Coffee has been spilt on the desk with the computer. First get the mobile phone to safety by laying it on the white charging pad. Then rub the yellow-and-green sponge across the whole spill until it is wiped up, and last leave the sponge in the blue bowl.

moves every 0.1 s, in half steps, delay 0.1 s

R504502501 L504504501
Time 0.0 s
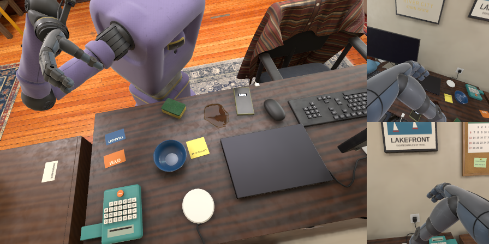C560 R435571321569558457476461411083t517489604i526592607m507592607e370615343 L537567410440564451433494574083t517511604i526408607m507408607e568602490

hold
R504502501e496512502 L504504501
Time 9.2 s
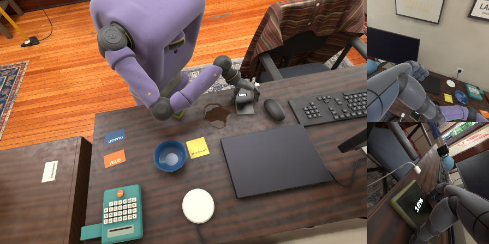C560 R549675374505593463600494499083t517489604i526592606m507592606e464652350 L537567410441564451433495574083t517511604i526408607m507408607e568602490

hold
hold
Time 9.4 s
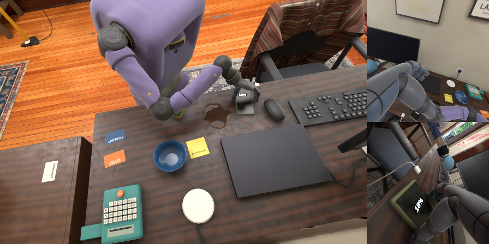C560 R549675374505593463600495499083t517489604i526592606m507592606e464652350 L537567410441564451433495574083t517511604i526408607m507408607e568602490

hold
R502504501
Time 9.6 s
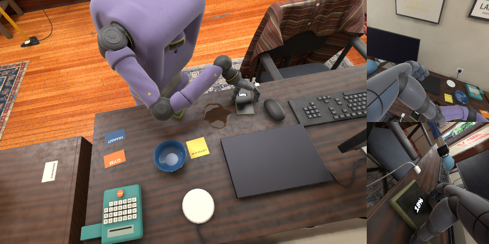C560 R549675374505593463600495499083t517489604i526592606m507592606e464652350 L537567410441564451433495574083t517511604i526408607m507408607e568602490

R502506501t500504501i500495500m500495500
hold
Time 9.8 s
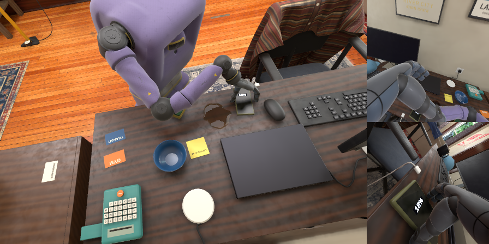C560 R549675374505593463600495499083t517490604i526591606m507591606e464652350 L537567410441564451433495574083t517511604i526408607m507408607e568602490

Ri500495500m500495500
Rt500507501i500494500m500494500
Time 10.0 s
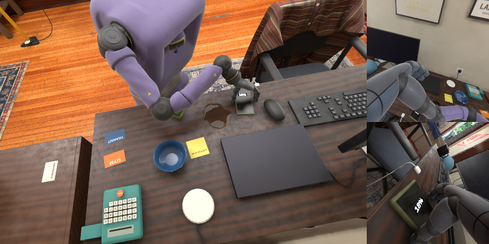C560 R549675374505593463600494499081t517492605i526589606m507589606e464652350 L537567410441564451433495574083t517511604i526408607m507408607e568602490

Ri500494500m500494500
Rt500502500i500494500m500494500
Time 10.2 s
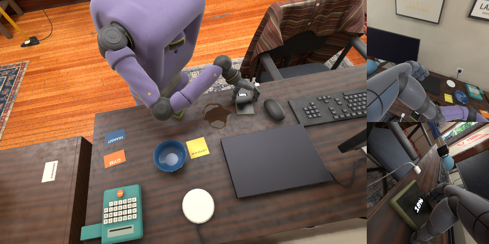C560 R549675374505593463600494499075t516495605i526586606m507586606e464652350 L537567410441564451433495574083t517511604i526408607m507408607e568602490

Rt501500500i500494500m500494500
Ri500494500m500494500
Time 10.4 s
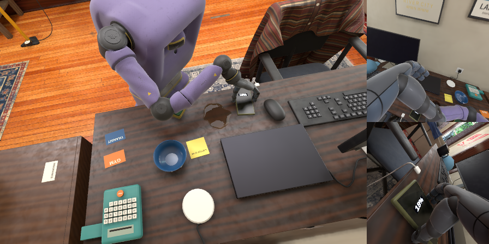C560 R549675374505593463600494499073t516495605i526583606m507583606e464652350 L537567410441564451433495574083t517511604i526408607m507408607e568602490

Ri500494501m500494501
Ri500499501m500494501
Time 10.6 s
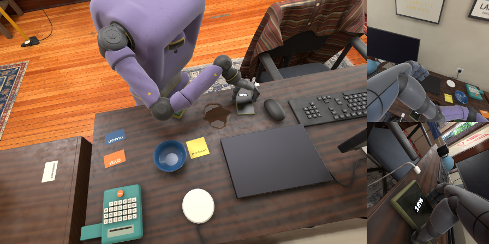C560 R549675374505593463600494499072t516494605i526581606m507581606e464652350 L537567410441564451433495574083t517511604i526408607m507408607e568602490

Rm500494501
Rm500495500
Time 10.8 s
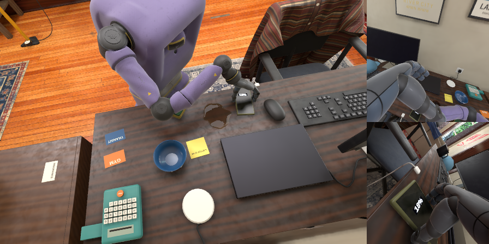C560 R549675374505593463600494499072t517494605i526581607m507581607e464652350 L537567410441564451433495574083t517511604i526408607m507408607e568602490

hold
hold
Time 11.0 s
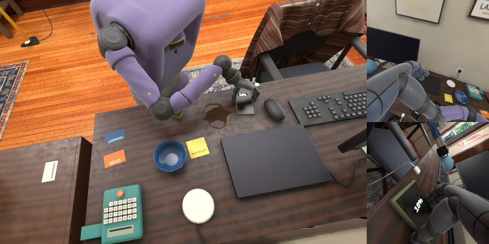C560 R549675374505593463600494499072t517494605i526581607m507581607e464652350 L537567410441564451433495574083t517511604i526408607m507408607e568602490

hold
Rt500504501i500499500m500499500
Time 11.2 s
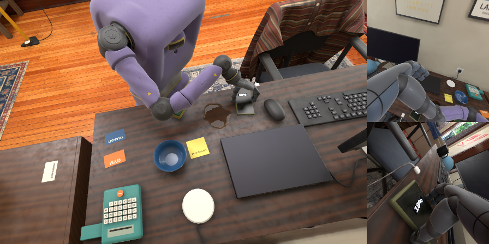C560 R549675374505593463600494499072t517494605i526581607m507581607e464652350 L537567410441564451433495574083t517511604i526408607m507408607e568602490

Rt500519502i500489500m500494500
Rt501534500i500478497m500488499
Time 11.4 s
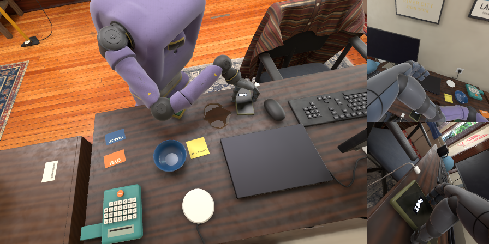C560 R549675374505593463600494499070t516496605i526581607m507581607e464652350 L537567410441564451433495574083t517511604i526408607m507408607e568602490

Rt503544496i500470495m500483499
Ri500469494
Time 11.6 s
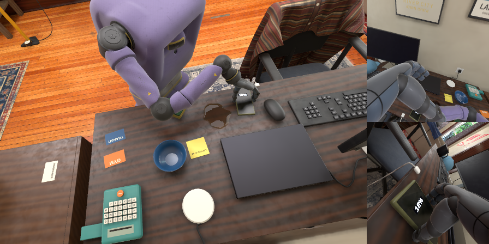C560 R549675374505593463600494499067t515498606i526580606m507580606e464652350 L537567410441564451433495574083t517511604i526408607m507408607e568602490

Rt505542495m500483499
hold
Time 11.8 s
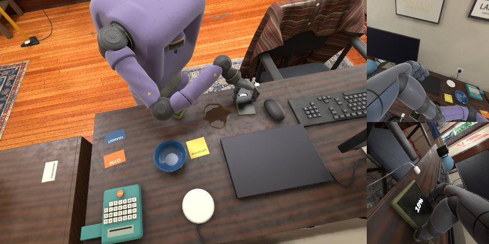C560 R549675374505593463600494499066t514499606i526580606m507580606e464652350 L537567410441564451433495574083t517511604i526408607m507408607e568602490

Rt506542495i500470495
R501506498
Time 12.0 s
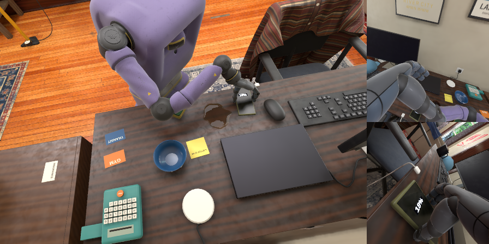C560 R549675374505593463600494499066t514499606i526581606m507580606e464652350 L537567410441564451433495574083t517511604i526408607m507408607e568602490

R500494497
R500476494t507541495
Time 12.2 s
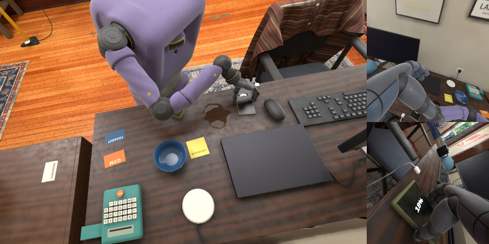C560 R549675374505593463600495499066t514499606i526580606m507580606e464652350 L537567410441564451433495574083t517511604i526408607m507408607e568602490

R499450489i500469494
R496434480
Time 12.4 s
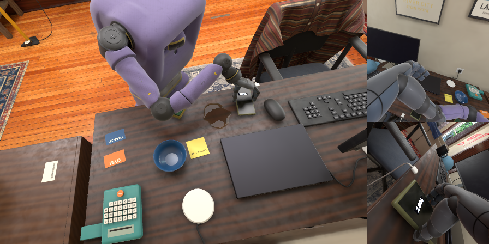C560 R548670373505593463600495499066t515498606i526580606m507580606e465650349 L537567410441564451433495574083t517511604i526408607m507408607e568602490

R484430460
R473436440500498500500
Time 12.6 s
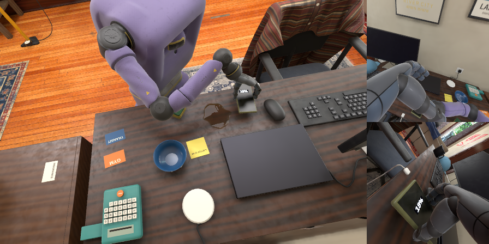C560 R546661369505593463600495499066t515498606i526580606m507580606e464646346 L537567410441564451433495574083t517511604i526408607m507408607e568602490

R464458422500496500500
R459480412500496500500t507542495
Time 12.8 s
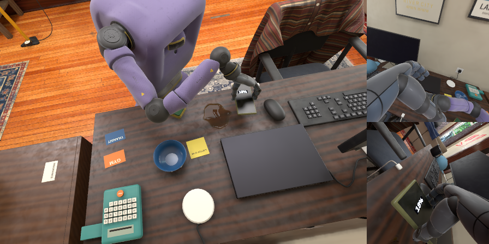C560 R543657363505593463600494501066t515498606i526580606m507580606e462644343 L537567410441564451433495574083t517511604i526408607m507408607e568602490

R457496408500496503500e414486450
R457500405500496503500e413484454
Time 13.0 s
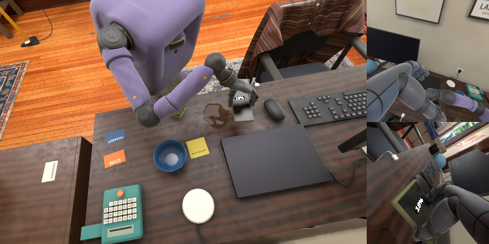C560 R537655350506593463600495503066t516498606i526580606m507580606e450642336 L537567410441564451433495574083t517511604i526408607m507408607e568602490

R457500405500496500500e412486461
R456502407500496500500
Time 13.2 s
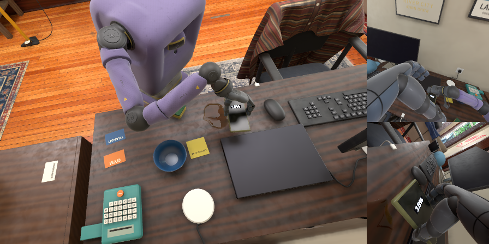C560 R532655340506593463600495504067t516498606i526580606m507580606e442641332 L537567410441564451433495574083t517511604i526408607m507408607e568602490

R456500407500496500500
R456502407500494500500
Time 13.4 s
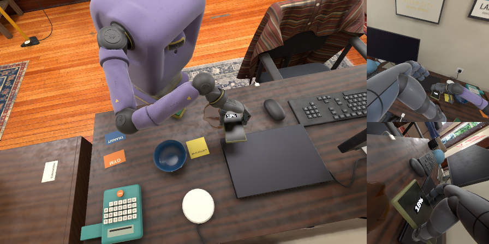C560 R528655332507593463600495506067t516498606i526580606m507580606e438640331 L537567410441564451433495574083t517511604i526408607m507408607e568602490

R457502405
R457502405500496500500
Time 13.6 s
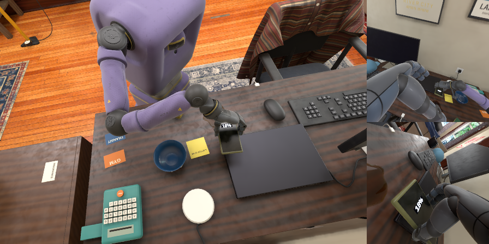C560 R521655319508593463600495508067t516498606i526580606m507580606e427638328 L537567410441564451433495574083t517511604i526408607m507408607e568602490

R456500407500496500500
R456500407499496502500
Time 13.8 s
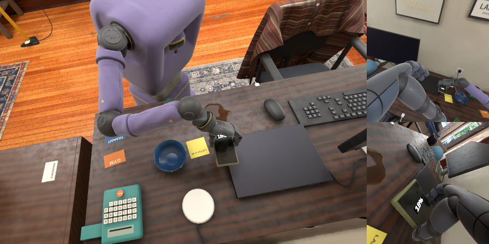C560 R516655308509593463599494510067t516498606i526580606m507580606e421637327 L537567410441564451433495574083t517511604i526408607m507408607e568602490

R456500407499496502500
R456500407500496500500
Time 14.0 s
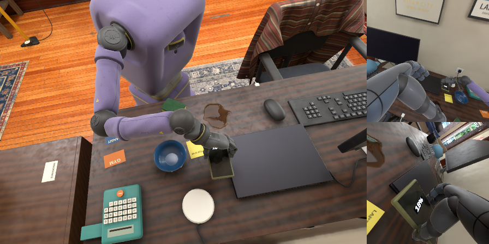C560 R510654298509593463599495512067t516498606i526580606m507580606e418635327 L537567410441564451433495574083t517511604i526408607m507408607e568602490

R457502405500496500500
R457504405500496500500
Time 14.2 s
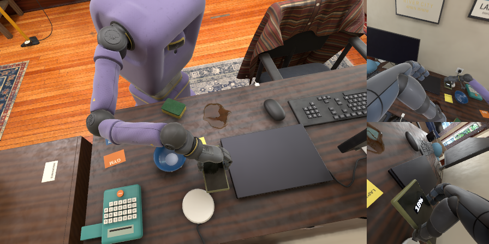C560 R507654290510593464599495513066t516498606i526580606m507580606e417635327 L537567410441564451433495574083t517511604i526408607m507408607e568602490

R458516411499496502500
R461532419499496502500
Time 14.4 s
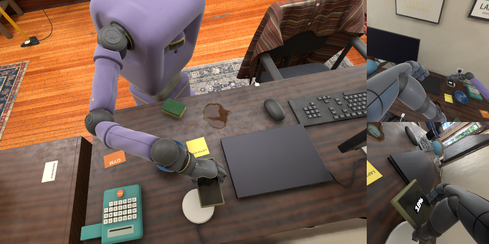C560 R500656277510593464599495515066t516498606i526580606m507580606e416633327 L537567410441564451433495574083t517511604i526408607m507408607e568602490

R471550438
R480558456500498500500
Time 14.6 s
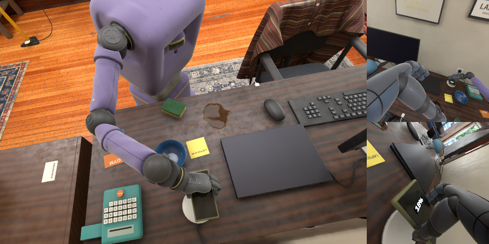C560 R496661270511593464599495516066t516498606i526580606m507580606e417634327 L537567410441564451433495574083t517511604i526408607m507408607e568602490

R490550475e503508503
R495536488e500504500
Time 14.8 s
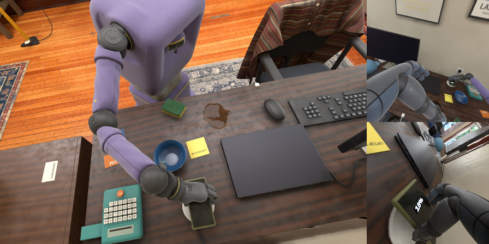C560 R495667266511593465598494516066t516498606i526580606m507580606e418636327 L537567410441564451433495574083t517511604i526408607m507408607e568602490

R498518496
hold
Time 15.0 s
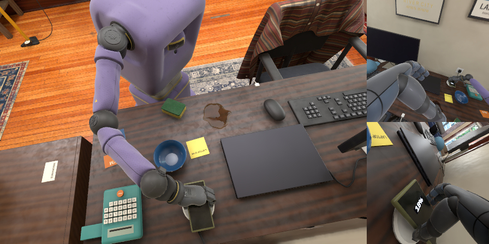C560 R494669266511593464599495516066t516498606i526580606m507580606e418636327 L537567410441564451433495574083t517511604i526408607m507408607e568602490

hold
hold
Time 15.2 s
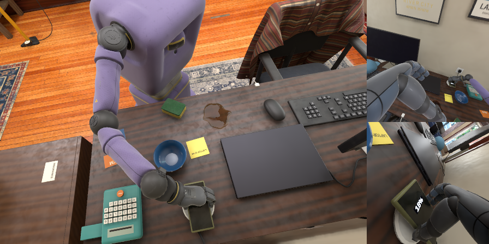C560 R494669266511593464599495516066t516498606i526580606m507580606e418636327 L537567410441564451433495574083t517511604i526408607m507408607e568602490

R502502501
R502504501
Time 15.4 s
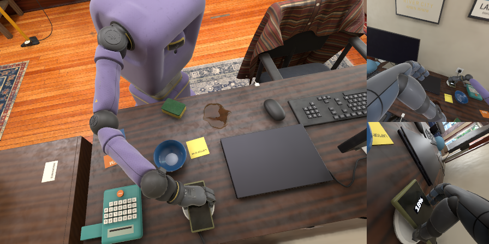C560 R494669266511593464599495516066t516498606i526580606m507580606e418636327 L537567410441564451433495574083t517511604i526408607m507408607e568602490

R502506501t507541495
R503508503
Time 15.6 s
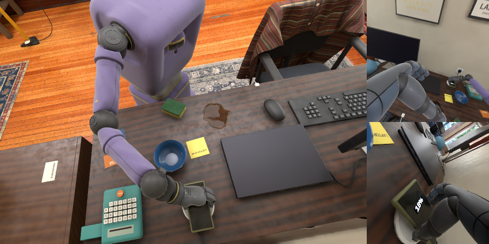C560 R494669266511593464599495516067t517498606i526580606m507580606e418636327 L537567410441564451433495574083t517511604i526408607m507408607e568602490

R503510503
R502510501
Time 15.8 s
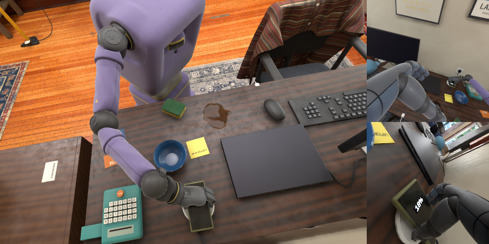C560 R494670266511593464599495516067t519498606i526580606m507580606e418637327 L537567410441564451433495574083t517511604i526408607m507408607e568602490

R502508501
R503508503
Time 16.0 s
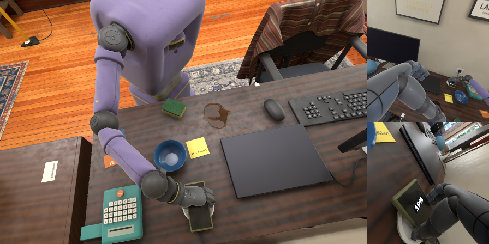C560 R494671266511593464599495516067t519498606i526580606m507580606e418637328 L537567410441564451433495574083t517511604i526408607m507408607e568602490

R503510503t504541495
R502510501
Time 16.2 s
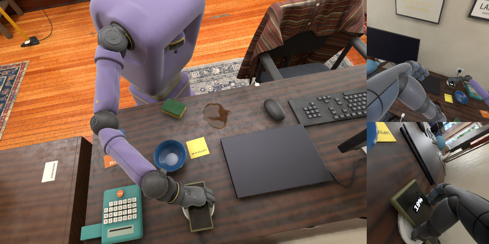C560 R494672266511593464599495516067t518498606i526580607m507580607e418637328 L537567410441564451433495574083t517511604i526408607m507408607e568602490

R502500501
hold
